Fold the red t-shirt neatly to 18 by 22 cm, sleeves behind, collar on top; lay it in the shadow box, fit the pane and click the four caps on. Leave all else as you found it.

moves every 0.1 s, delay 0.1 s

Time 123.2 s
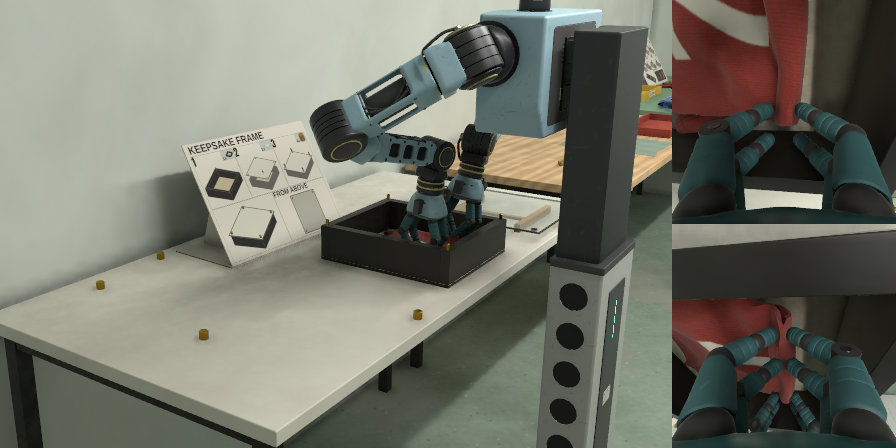C517 R571646711477597487578510439007t519487630i519510630m481509629r481491629e622567779 L548648682490599503579510439020t519518631i519482631m481482631r481518632e502571628

R504489497t500499501i500501501m500502501r500498501 L504489497
R506487496 L505487496
R506485495 L506485495
R505481496t500496501i500506501m500507501r500493501 L505481496
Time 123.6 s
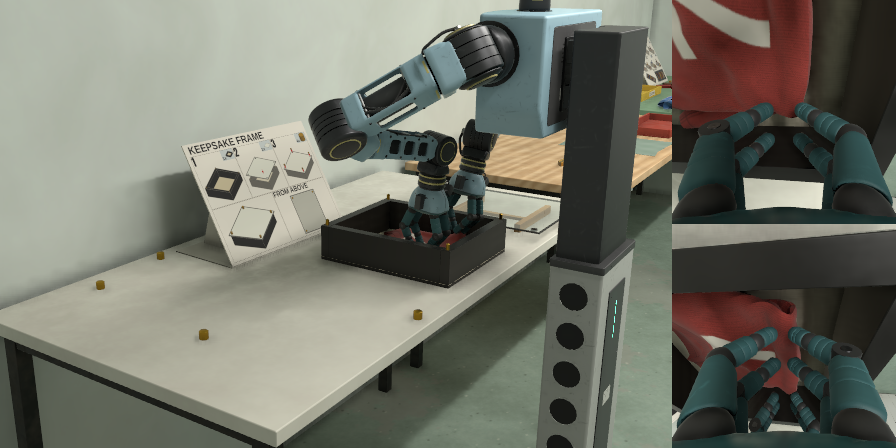C517 R572643711477597487578510439010t519486631i519512631m481511631r481488630e622566780 L549644681490599503579510439020t519518631i519482631m481482631r481518632e502570628

R504478498t500496500e499490504 L504478497
R502481498i500505500m500505500 L502482498
Rr500498500 L501488499
hold
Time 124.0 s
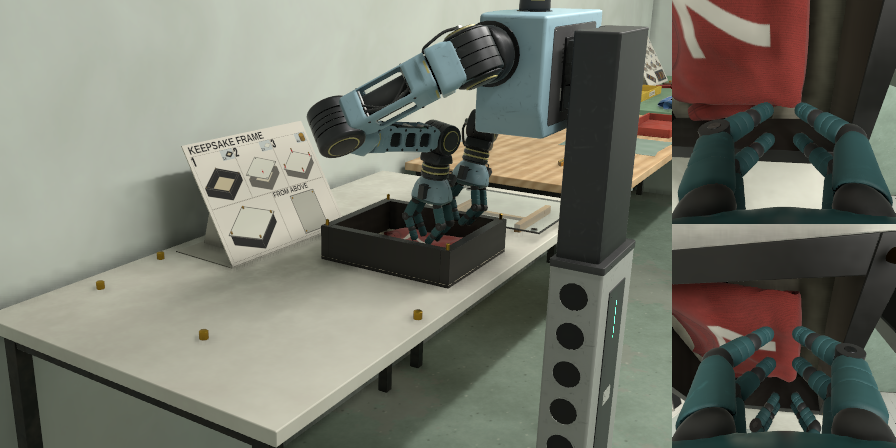C517 R573637710477597487578510439019t519482631i519517631m481517631r481482631e622564781 L550638681490599504579510439020t519518631i519482631m481482631r481518632e501569628

hold
hold
L501500499
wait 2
R496494506499499498500t500490500i500510500m500510500r500490500 L493491498499500498500t500506500i500494500m500494500r500506500
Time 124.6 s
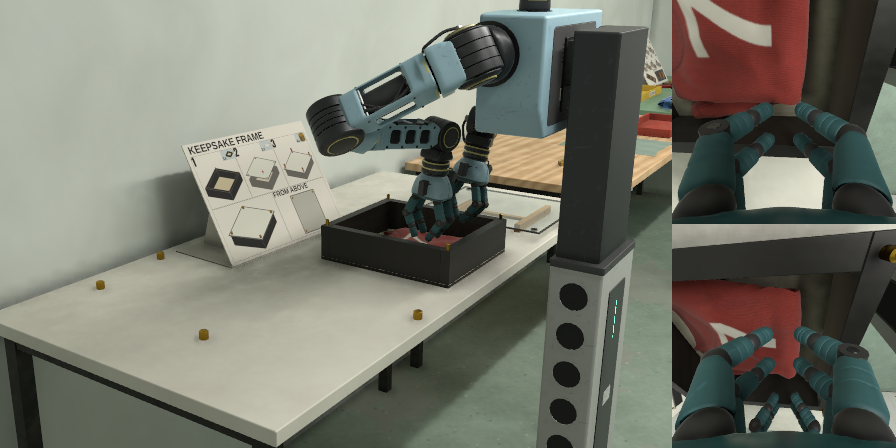C517 R573636710477597487578510439019t519482631i519518631m481518631r481482631e622563781 L550637681490599503579510439020t519518631i519482631m481482631r481518632e501568628

R491489512499499496500t500478500i500522500m500522500r500478500 L485481498497500496500e491482490
R487484517498499494500t500469500i500532500m500532500r500468500 L479474497495500494500
R486482518498499493500t500464500i500538500m500537500r500463500 L476471498495500494500
R486481518498498494500t500473499i500530499m500530499r500470499 L473474500
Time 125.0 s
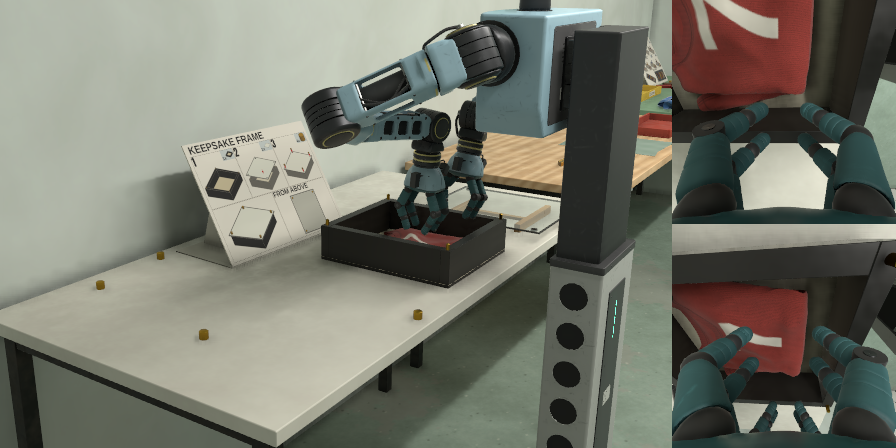C517 R570632714483597485579505439082t519450632i519547632m481547632r481453632e622559782 L545631680495600499579503439031t519524631i519476631m481476631r481524632e498563624

R486480518499498494500m500519499 L470477502498500497500
R487480518501498495500t500494499i500508499 L468480504
R487480519503499496500 L467481505501500499500
R488480518504499497500 L467482505
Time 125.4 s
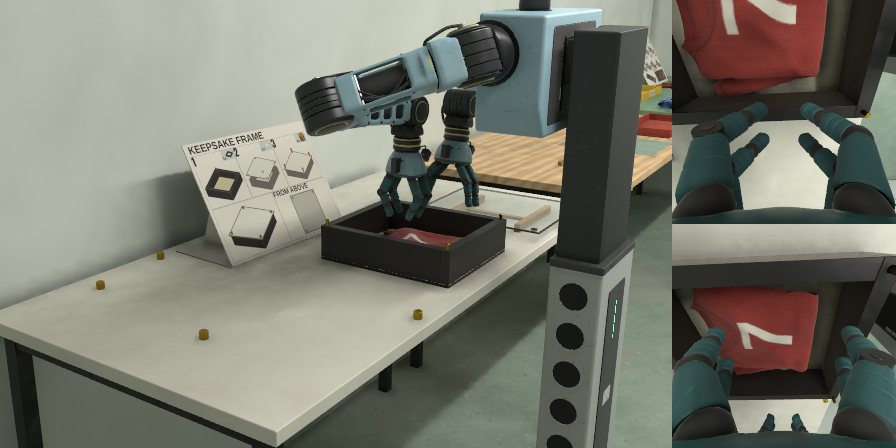C517 R566627720488598484581500441112t519434631i519565631m481566631r481435631e621555784 L537624681498600498579500438032t519524631i519476631m481476631r481524632e496558620

R488480518504499497500 L467482506
R488480518504498497500 L467482506501500499500
R488480518504498497500 L466482506
R488480518505498497500 L466482506
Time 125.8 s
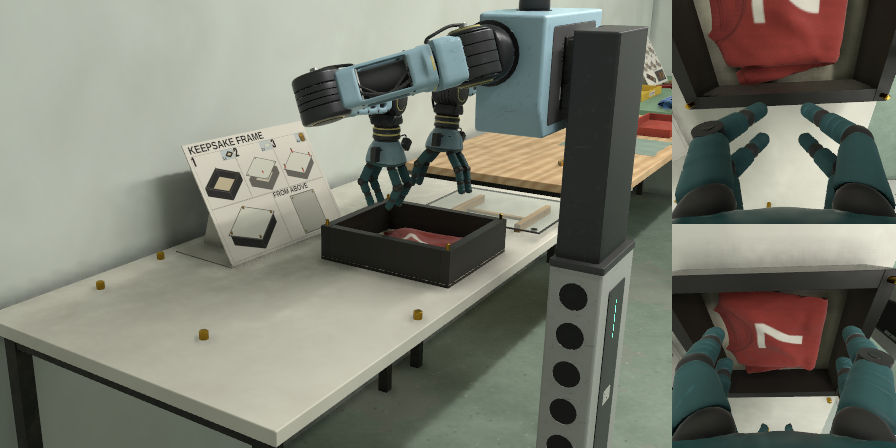C517 R562620726492599489582500442112t519434631i519566631m481566631r481434631e619550785 L525618683500600499579500438032t519524631i519476631m481476631r481524632e495553614

R488481517505499497500 L468483505501499500500
R492486512 L477487503e498489495
R496492507
hold
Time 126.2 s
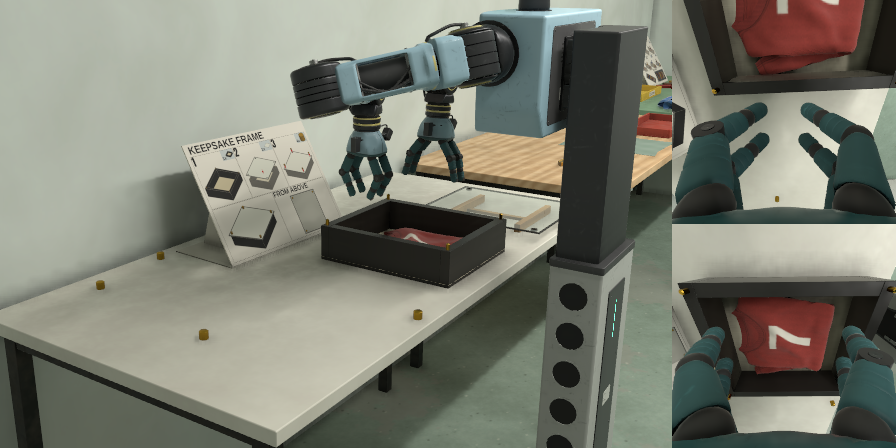C517 R558615731495600493582500443112t519434631i519566631m481566631r481434631e618547785 L516614685500600500579500439032t519524631i519476631m481476631r481524632e494549612

L500499500
hold
hold
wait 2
R502499501 L502503503500507500500t500511500i500489500m500489500r500511500
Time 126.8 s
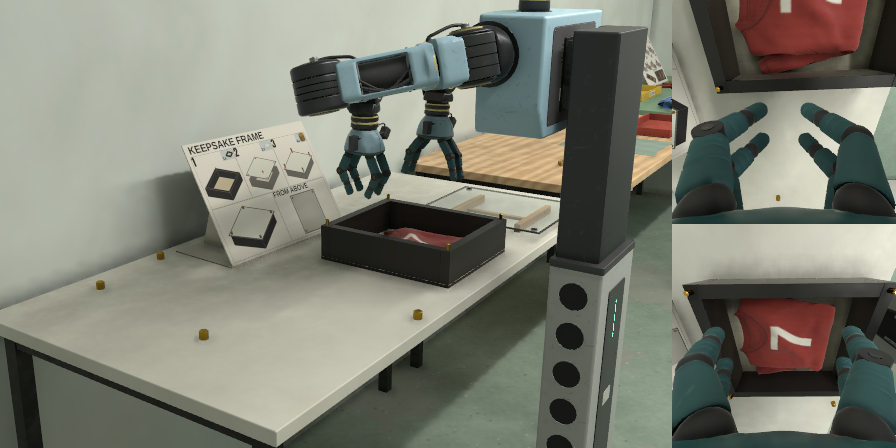C517 R558615731495600493582500443112t519434631i519566631m481566631r481434631e618547785 L516614685500600500579500439032t519524631i519476631m481476631r481524632e494549612

R503498502 L504507508500513500500
R504498503 L506510511500517500500
R505498503 L507511512500519500500
R505498504 L507511513500520500500
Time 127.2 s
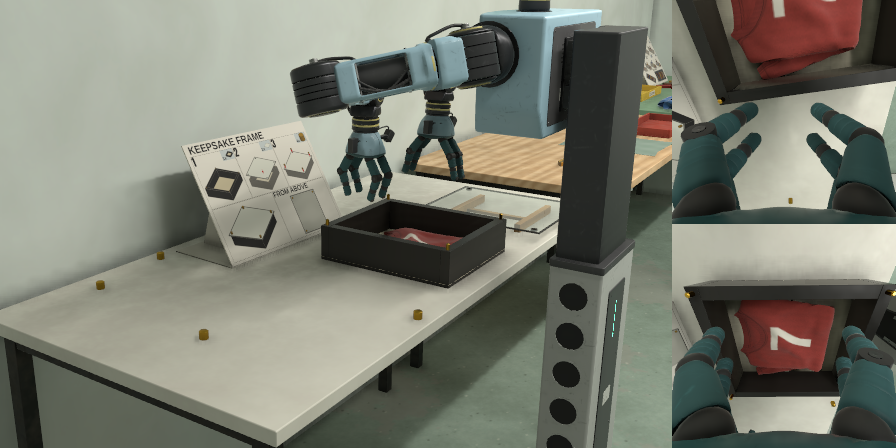C517 R559614732495600493582500443112t519434631i519566631m481566631r481434631e619547785 L517616687500600500571500430052t519534631i519466631m481466631r481534632e494550614

R505497504 L507511513500520500500
R505497503 L507511513500520500500
R505497503 L506511512501520500500
R505498503 L506511512501520500500
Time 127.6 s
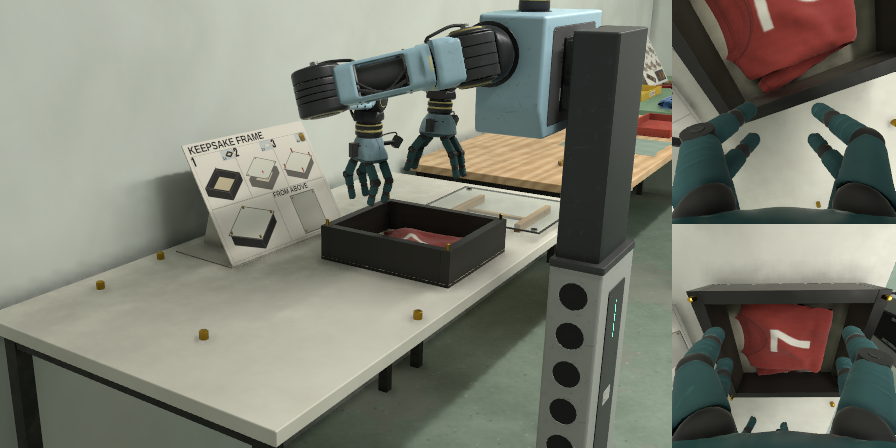C517 R560614733495600493582500443112t519434631i519566631m481566631r481434631e621546785 L519620692500600499554500416053t519535631i519465631m481465631r481535632e494552620

R504498503 L506511512501520500500
R504498503 L507511512500519500500
R504498503 L507511512500519500500
R505498504 L507511513500520500500e502501517
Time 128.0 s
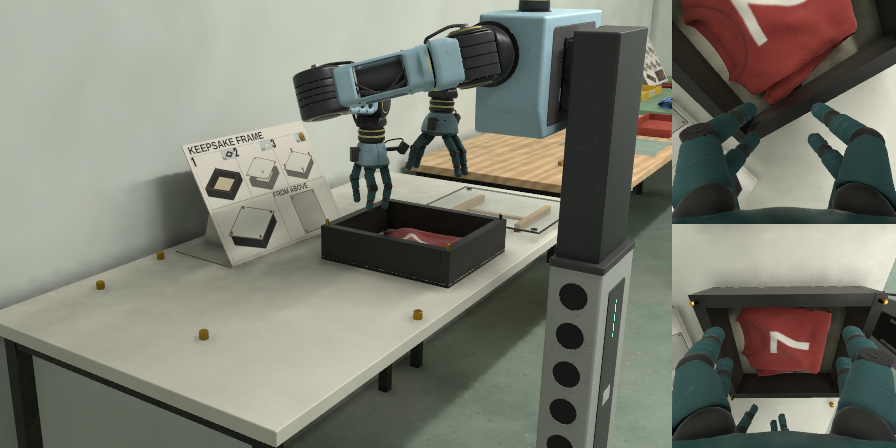C517 R562613735495600493582500443112t519434631i519566631m481566631r481434631e623546786 L521624696500600500532500405053t519535631i519465631m481465631r481535632e495554626

R505497504 L507512513500520500500
R505497503 L507513513501520500500
R505497503 L507514514501520500500
R504498503 L507514514501520500500
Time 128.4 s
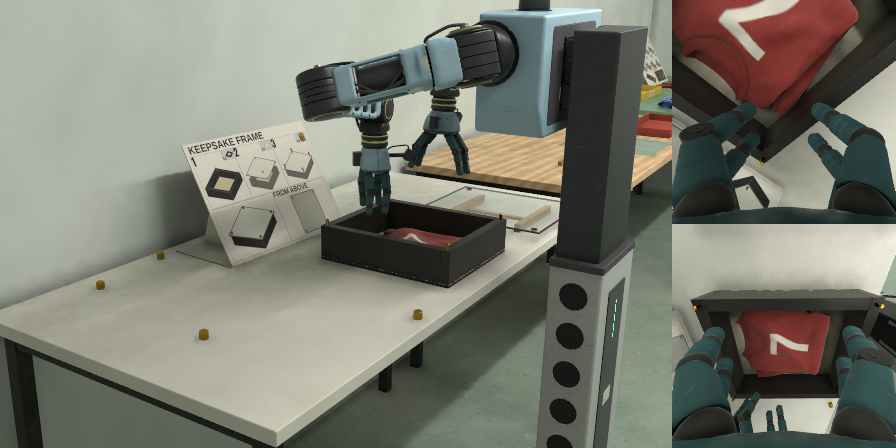C517 R563612736495600493582500443112t519434631i519566631m481566631r481434631e626545786 L523628701500600500511500401053t519535631i519465631m481465631r481535632e496554631

R504498503 L508514514500520500500
R504498503 L509515514500519500500
R505497503 L509515514500519500500
R505497503 L508515514501520500500
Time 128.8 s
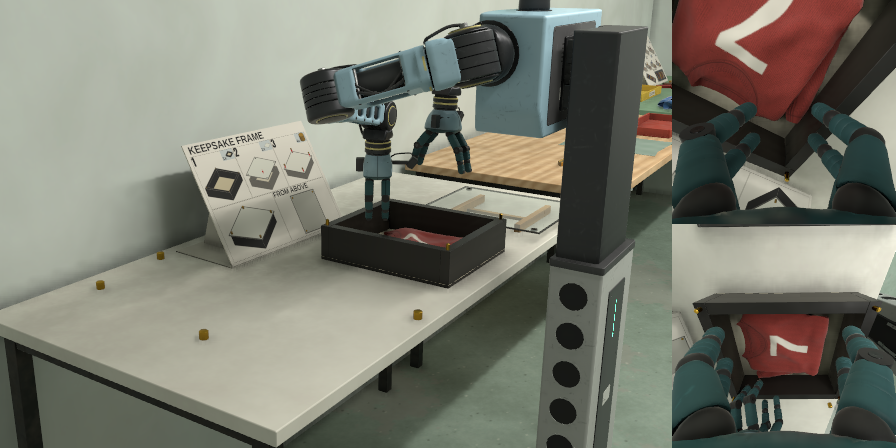C517 R564612738495600493582500443112t519434631i519566631m481566631r481434631e628544786 L525633705500600499489499401053t519535631i519465631m481465631r481535632e498557637

R505497503 L508515514501520500500
R505498503 L508515514501520500500
R505499503 L508516513501519500500
R505499503 L506521511501516501500
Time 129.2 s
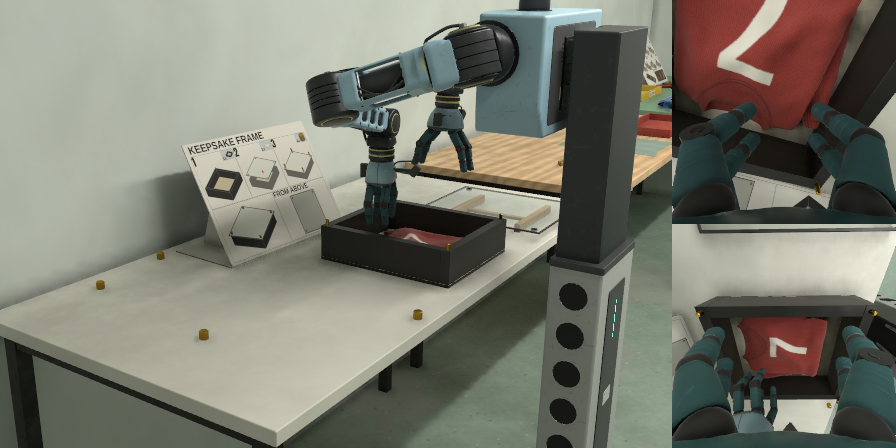C517 R565611739495600493582500443112t519434631i519566631m481566631r481434631e629544786 L527637710501600499470500405053t519535631i519465631m481465631r481535632e499558641

R505499502 L505528508501512501500
R505499502 L503537504e511515511
R505500502 L502541501500503500500e512517510
L501531499
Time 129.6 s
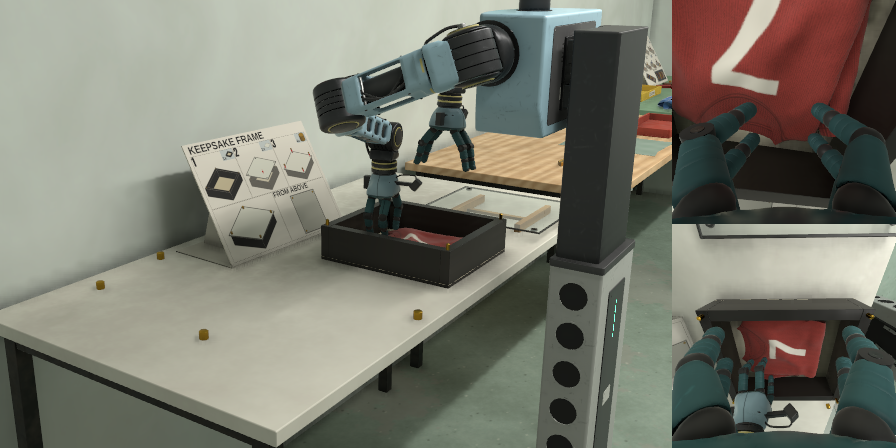C517 R567611740495600493582500443112t519434631i519566631m481566631r481434631e632544786 L528648713500600500458500409053t519535631i519465631m481465631r481535632e504563647

L500518498
hold
hold
hold
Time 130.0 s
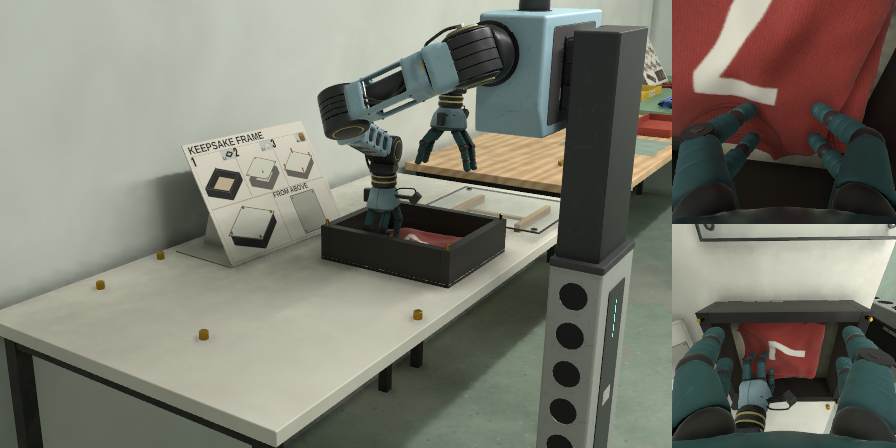C517 R568611740495600493582500443112t519434631i519566631m481566631r481434631e633544786 L528653712500600500458500409053t519535631i519465631m481465631r481535632e505565647

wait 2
L500502499
L500504499
L501506499
L501506499
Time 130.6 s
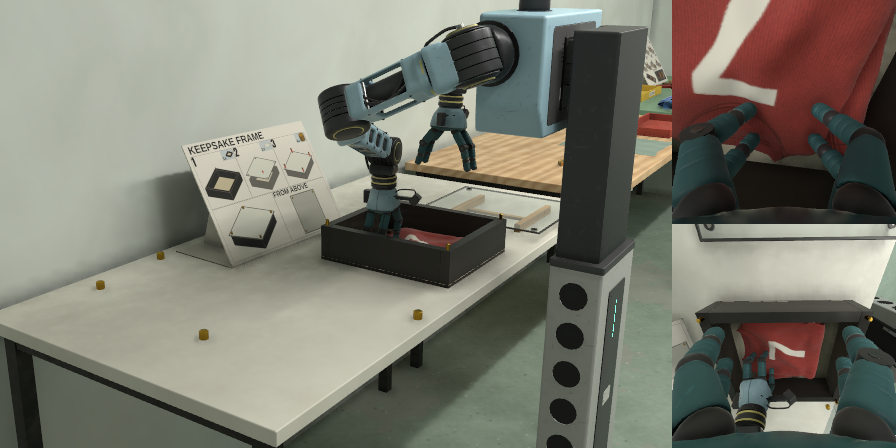C517 R567611740495600493582500443112t519434631i519566631m481566631r481434631e633544786 L528654712500600500458500409054t519535631i519465631m481465631r481535632e505566647

L500505499
L500505499
L500504499i500499501r500501500
L500503499r500501499
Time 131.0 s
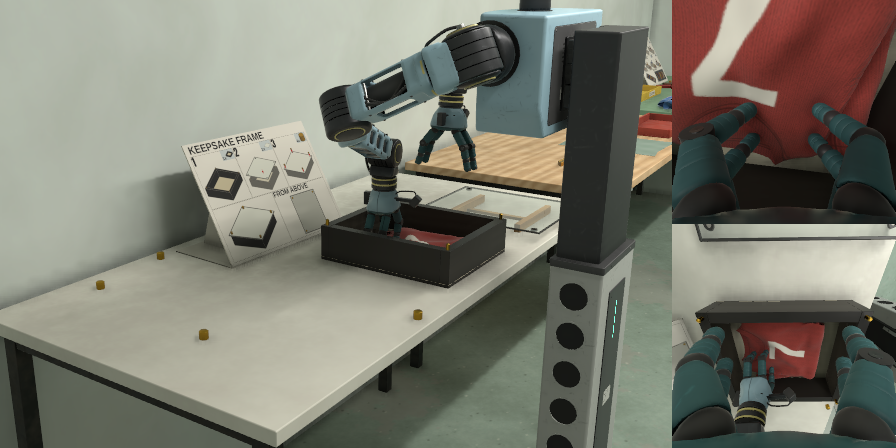C517 R568611740495600493582500443112t519434631i519566631m481566631r481434631e633544786 L529654713500600500458500409054t519535631i519466631m481465631r481535631e506566648

hold
Li500498501
R500499499
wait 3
Li500497501r500500501
L501502500500502500500
L502502502500503500500
L502502504500504501500i500497500
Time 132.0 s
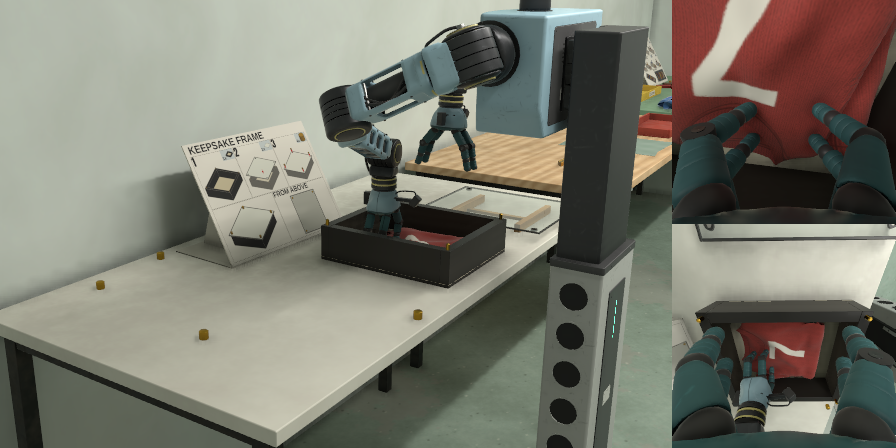C517 R568611740495600493582500443112t519434631i519566631m481566631r481434631e633544786 L529654713501600500457500410054t519535631i519465631m481465631r481536631e506566648

L503502504500504501500
L503502505500504501500i500496500r500499500
L504502505501504500500
L504501504501504500500r500498500
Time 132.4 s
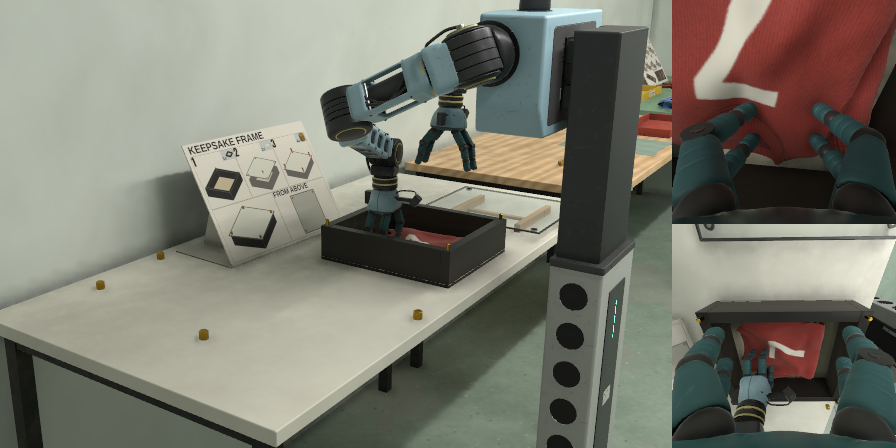C517 R567611740495600493582500443112t519434631i519566631m481566631r481434631e633544786 L529654714500600499453499412054t519536631i519465631m481465631r481536631e507566650

L504501504501504500500
L503502504500504500500
L504502505500504500500
L504501505501504500500
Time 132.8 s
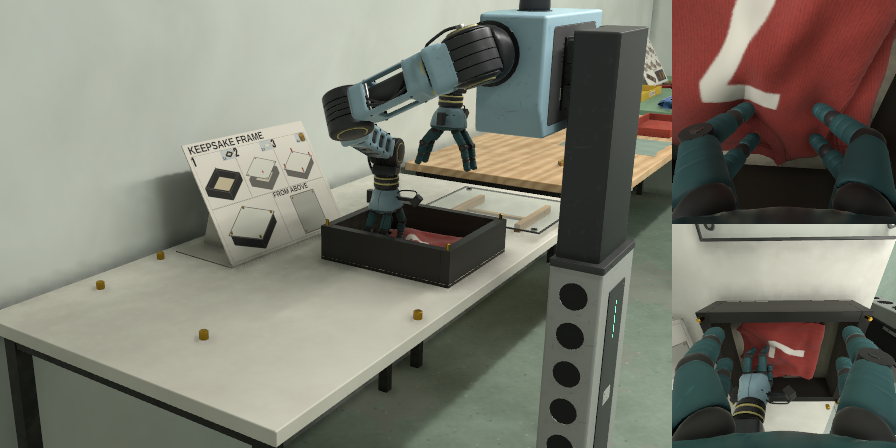C517 R567611740495600493582500443112t519434631i519566631m481566631r481434631e633544786 L530655716500600499450499414057t519536631i519463631m481465631r481536631e507567651

L504501504501504500500r500497500
L503502504501505500500i500501500
L504502504501505500500
L504502504501505500500
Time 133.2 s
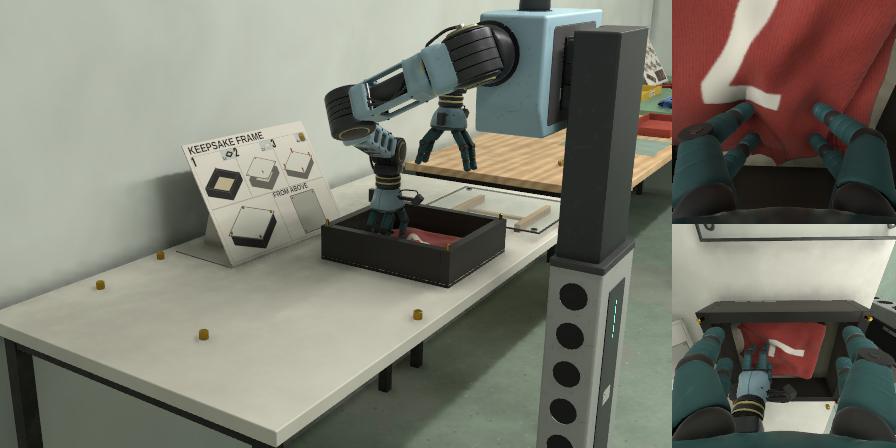C517 R568611740495600493582500443112t519434631i519566631m481566631r481434631e633544786 L531655717500600499446499416057t519536631i519463631m481465631r481536631e508567653

L504502504501504500500
L504502504501504500500
L504502504501504499500t500498500
L504501504501504499500
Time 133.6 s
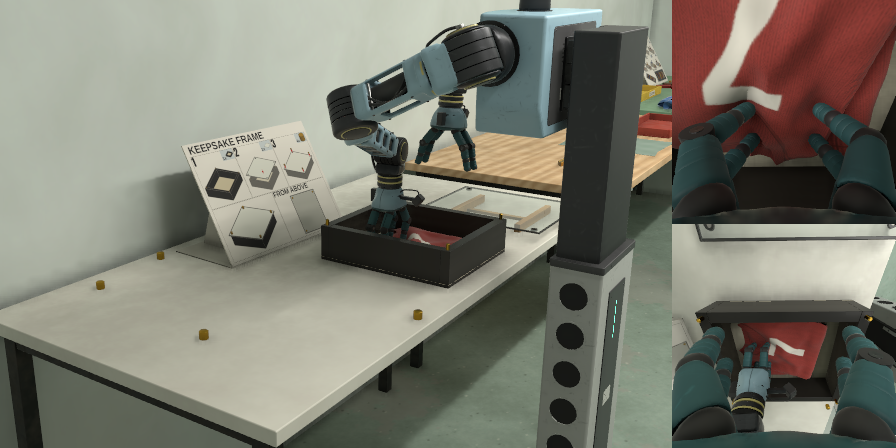C517 R568611740495600493582500443112t519434631i519566631m481566631r481434631e633544786 L532655719499600499442499419056t519536631i519464631m481465631r481536631e509567654

L504501504501504499500i500501500
hold
Lr500497500
hold
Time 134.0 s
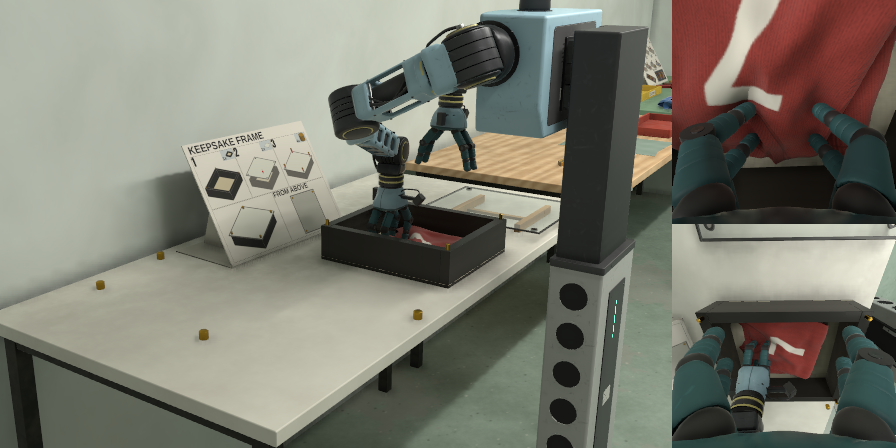C517 R567611740495600493582500443112t519434631i519566631m481566631r481434631e633544786 L533655720500600499439499421055t519536631i519465631m481465631r481536631e510567655

hold
L500491499500500500500
L500483499
L498478497500503500500
L495479494501506500500r500501500
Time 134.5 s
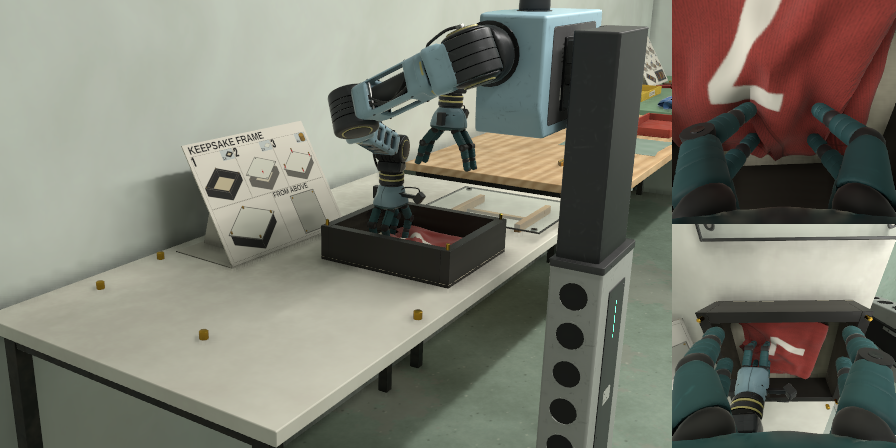C517 R567611740495600493582500443112t519434631i519566631m481566631r481434631e633544786 L533652720500600499439499421053t519534631i519465631m481465631r481533631e509565654

L493483490501509500500t500501500r500502500
L490486488500511500500
L489488487500512500500
L488489487500512500500
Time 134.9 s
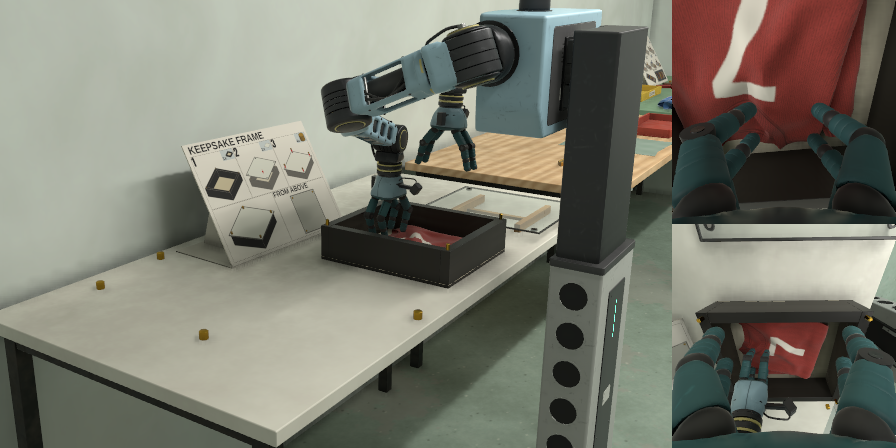C517 R568611740495600493582500443112t519434631i519566631m481566631r481434631e633544786 L531646718500600500431500427054t519535631i519465631m481465631r481535631e505562651

L488489487500512500500
L489490488500512499500
L492493491500509500500
hold
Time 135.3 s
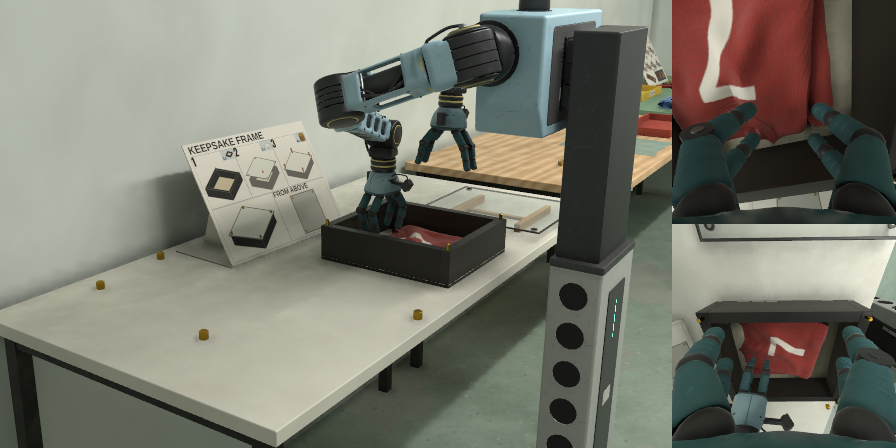C517 R567611740495600493582500443112t519434631i519566631m481566631r481434631e633544786 L527643714500600500423500436054t519535631i519465631m481465631r481535631e502560647

L498498497500502500500
hold
hold
hold
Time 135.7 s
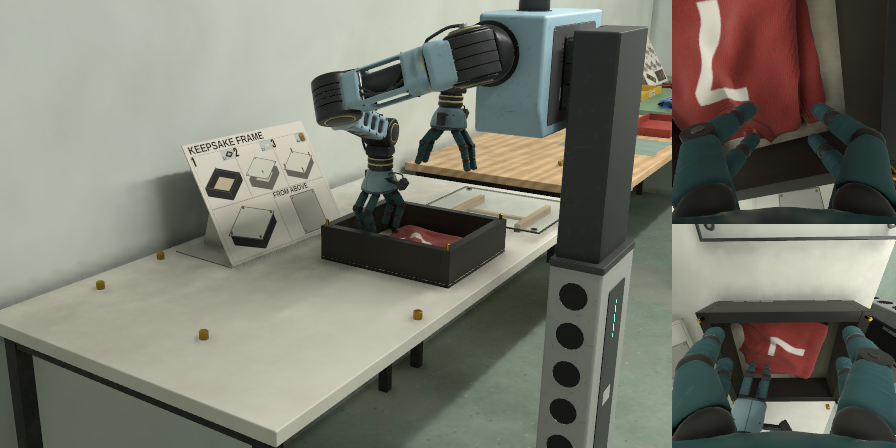C517 R567611740495600493582500443112t519434631i519566631m481566631r481434631e633544786 L526642713500600500421500439054t519535631i519465631m481465631r481535631e501559646

L500502497500499500500t500488500i500512500m500512500r500488500
L500504495500497500500
L500506494500496500500t500488500i500512500m500512500r500488500
L499506493500496500500t500495499i500508498m500508498r500492498
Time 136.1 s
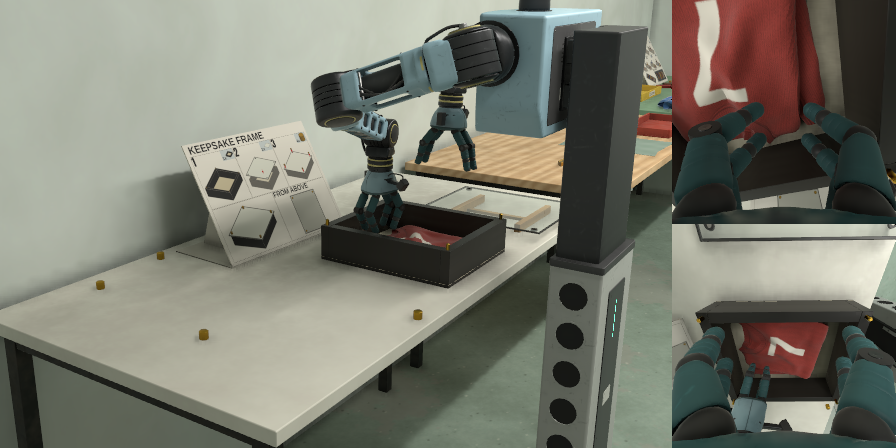C517 R567611740495600493582500443112t519434631i519566631m481566631r481434631e633544786 L526643712500600500422500438032t519524631i519476631m481476632r481524631e501560646

L499506493500496500500t500486495i500522492m500522492r500478492
L499506493500496500500t500495499i500507498m500508498r500493498
L499507493500496500500t500489497i500515495m500516495r500485495
L500507493500496500500t500506503i500491504m500491504r500509504
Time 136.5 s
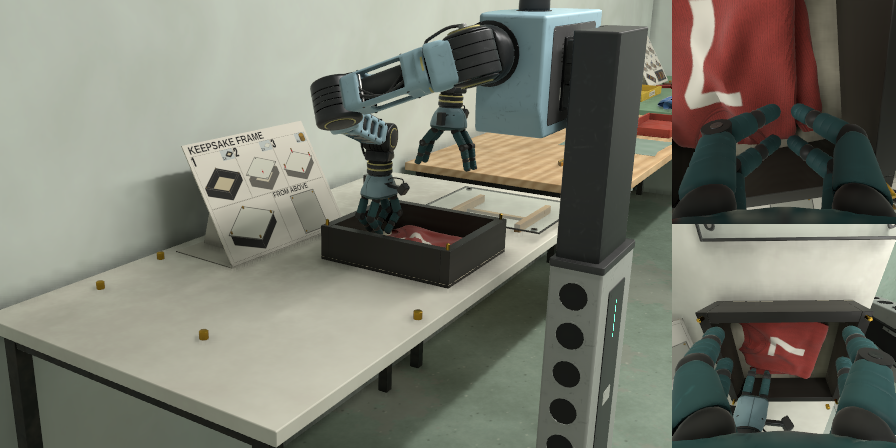C517 R567611740495600493582500443112t519434631i519566631m481566631r481434631e633544786 L526646711500600500425500434008t519514629i519489627m481490628r481511627e501561644

L500508494500497500500
L500509496
L500509498m500494501
L500510498
